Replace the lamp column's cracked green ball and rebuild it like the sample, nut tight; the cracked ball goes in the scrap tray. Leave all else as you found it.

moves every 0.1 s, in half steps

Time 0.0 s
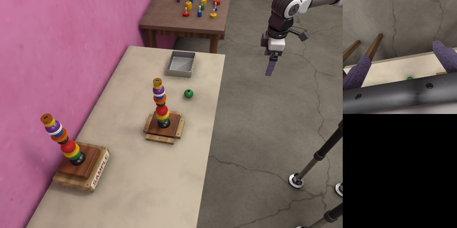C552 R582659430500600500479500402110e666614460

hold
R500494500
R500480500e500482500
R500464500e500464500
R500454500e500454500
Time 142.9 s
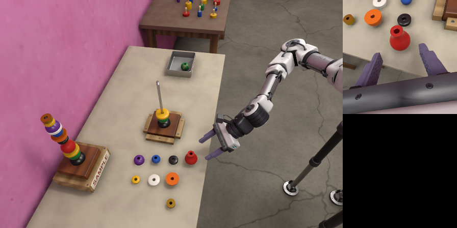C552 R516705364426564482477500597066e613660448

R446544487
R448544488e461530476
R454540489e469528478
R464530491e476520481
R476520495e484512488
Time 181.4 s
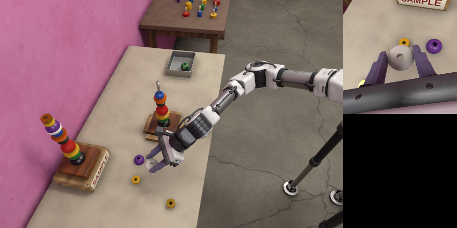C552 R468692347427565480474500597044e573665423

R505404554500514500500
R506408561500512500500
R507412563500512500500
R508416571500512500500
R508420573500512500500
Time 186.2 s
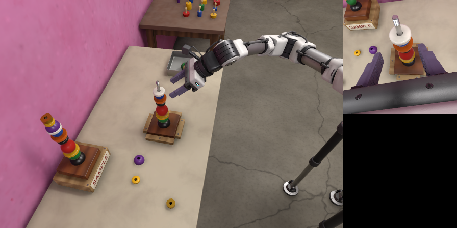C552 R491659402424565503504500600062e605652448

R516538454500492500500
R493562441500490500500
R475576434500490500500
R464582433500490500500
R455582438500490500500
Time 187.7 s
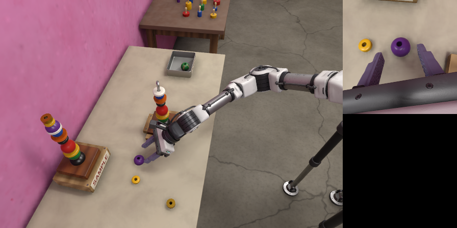C552 R460711365426565484479500598059e579672425

R494504499
hold
hold
R489508499
R478518496
R470526492
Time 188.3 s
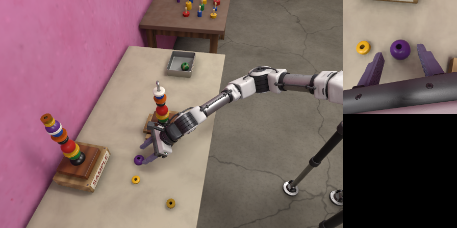C552 R457713365426565484479500598059e577672423

R470526492
R477522493
R482516496
R490508497
hold
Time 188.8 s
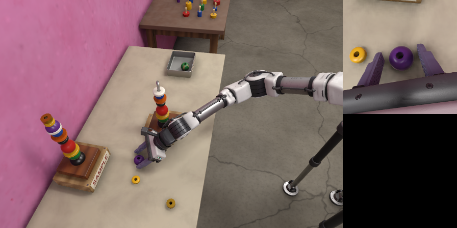C552 R452718363426565484479500598059e573672418

hold
R500500500500500500474
hold
hold
hold
hold
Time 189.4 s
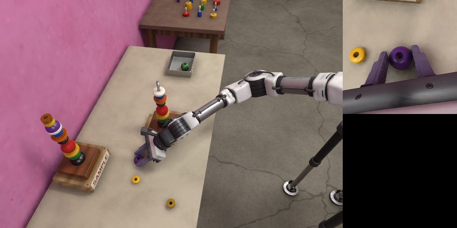C552 R452718363426565484479500598042e573672418

hold
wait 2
R500480500
R502456501
R502428505500504500500
R504408511500506500500
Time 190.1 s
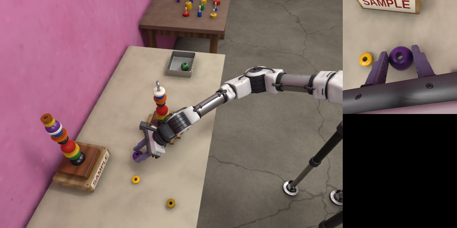C552 R452707364425565485481500598042e572669420

R509396518500508500500
R514392525500510500500
R518396531500510500500
R520398537500508500500
R524402545500508500500
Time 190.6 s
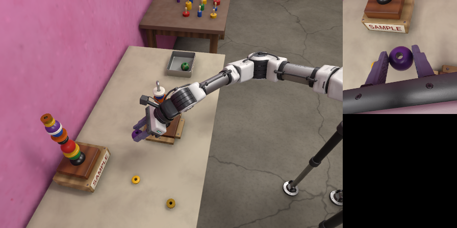C552 R456680372424565491488500599042e573657427

R529404550500510500500
R532406553500510500500
R533410556500510500500
R536414562500508500500
R539420566501508498500
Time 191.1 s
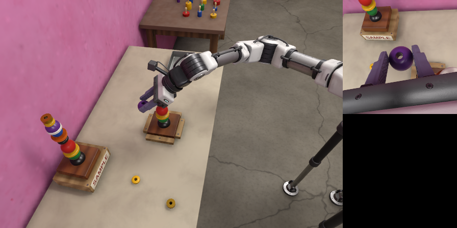C552 R465657387424565498497500600042e580646436

R542424570501510498500
R542432570500510500500
R539452566500508500500
R533474556500506500500
R522498537500504500500
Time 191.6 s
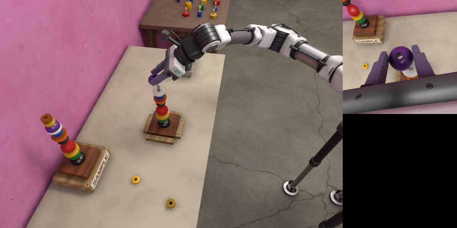C552 R475644403424565503504500600042e590640444

R514514522500504500500
R506514510
hold
R499502502
hold
hold
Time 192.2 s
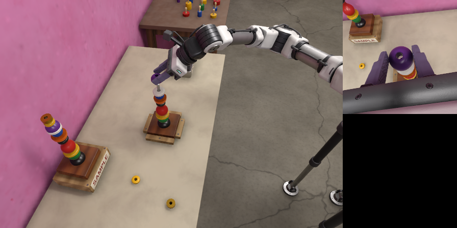C552 R476646405424565504505500600042e593642445

hold
R500508500
R501518498
R500526500
R500530500
R500542500
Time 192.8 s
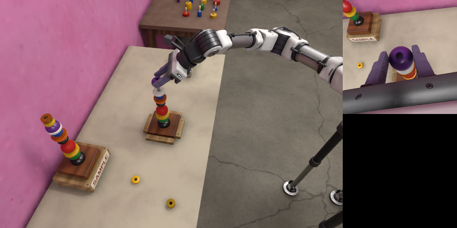C552 R476651405424565504505500600042e593645445

R501550498
R500544500
R500528500
hold
R500504500
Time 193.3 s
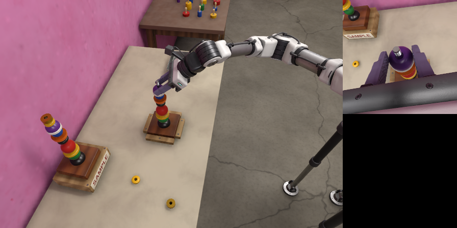C552 R476659404424565504505500600042e595650445

hold
hold
R500502500500500500514
R500500500500500500518
hold
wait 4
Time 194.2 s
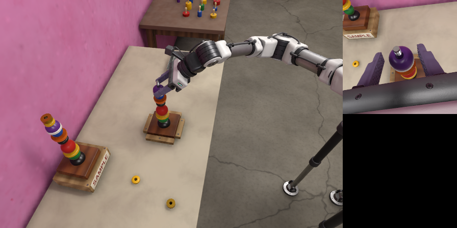C552 R476659404424565504505500600060e595650445

R518494500
R538486499
R550482498
R552484494498498499488
R542496483499496497500
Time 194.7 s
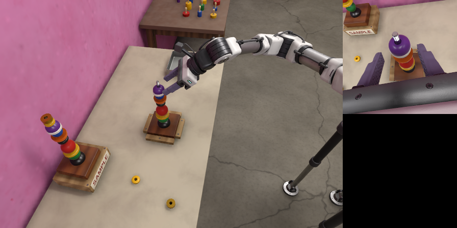C552 R485656404424565504505500600060e601650447

R526512470501494498500
R506534447500492500500
R492552431500490500500
R479566421500488500500
R471570419500486500500
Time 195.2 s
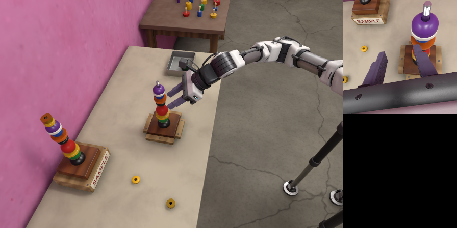C552 R486666390424565498497500600048e598655445

R465574418500486500500
R462572419500486500500
R460574422500486500500
R459572424500486500500
R458572423500486500500
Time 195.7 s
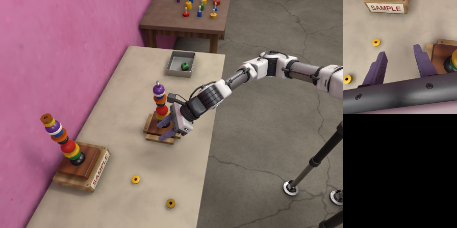C552 R476685369425565489485500599048e586664435

R457572425500486500500
R454574426499486502500
R451572431499486502500
R451570436500486500500
R453562446500488500500
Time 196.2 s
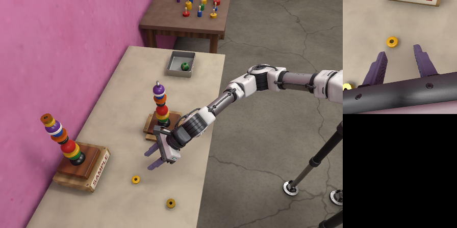C552 R464704351427565479472500596048e575670422

R461546461500492500500
R473530478499496502500
R485514490499498502500
hold
hold
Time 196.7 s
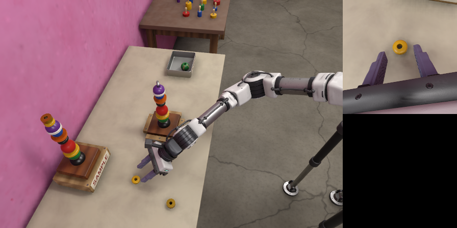C552 R458711345428565476468500595048e570671416

hold
hold
R491510496
R479518492
R472526489
R470526489
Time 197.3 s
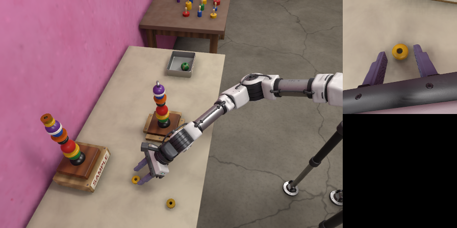C552 R454715343428565476468500595048e568671413

R476522490
R483514494
R490508497
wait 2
R502500501500500500474
hold
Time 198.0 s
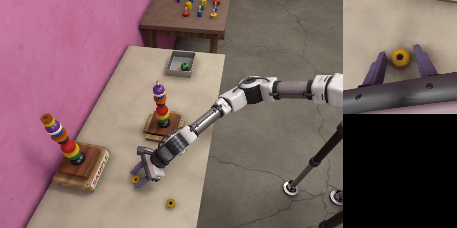C552 R451718342428565476468500595048e566672410

R500500500
hold
hold
hold
hold
hold
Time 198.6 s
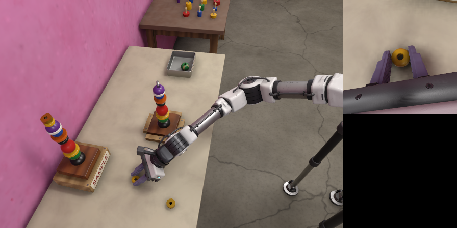C552 R450718342428565476468500595031e566672410

R500482500
R502460501
R502430505500504500500
R505414513500506500500
R509404522500510500500
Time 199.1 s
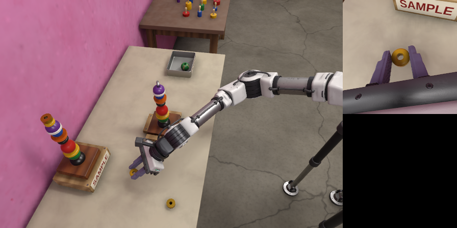C552 R451703344427565478471500596031e565666413

R513400533500512500500
R515402543501512498500
R517406551501512498500
R523414558500512500500
R527418562500510500500
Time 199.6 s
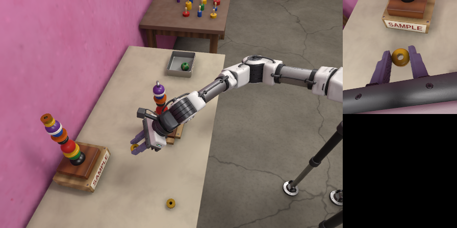C552 R456679356425565486482500598031e567656421

R526420569500510500500
R527424571500512500500
R530428575500512500500
R531432578500512500500
R534436581500512500500
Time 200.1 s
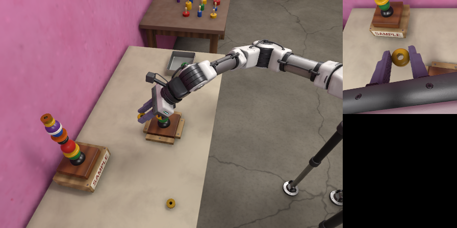C552 R464659376424565494492500600031e575648432

R534440584500512500500
R535444587500512500500
R535448587500510500500
R533458583500510500500
R532470576501510498500
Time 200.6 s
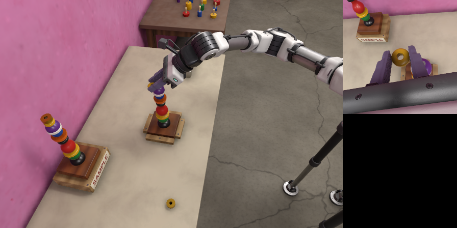C552 R473646398424565501502500600031e587642442

R523488558501508498500
R515502538500506500500
R506506519
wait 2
R500500500
R500502500
